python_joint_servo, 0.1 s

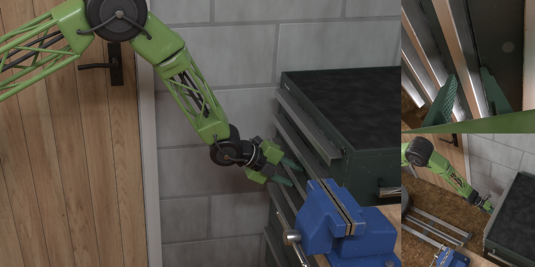R joints -1 60 90 20 -32 79, 1154 -28 57, 85 -17 -50, 49 -10 87, 43. Torso joints 484. Base. Camera 521 -969 761, 31 83 -46, 94 -34 0
arm.servo_j([-0.014, 1.056, 1.574, 0.351, -0.555, 1.373])
arm.gripper.move(0.043)
torso.move(0.484)
base.move(0.000, 0.000, 0.000)

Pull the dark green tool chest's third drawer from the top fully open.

arm.servo_j([-0.014, 1.056, 1.575, 0.349, -0.557, 1.375])
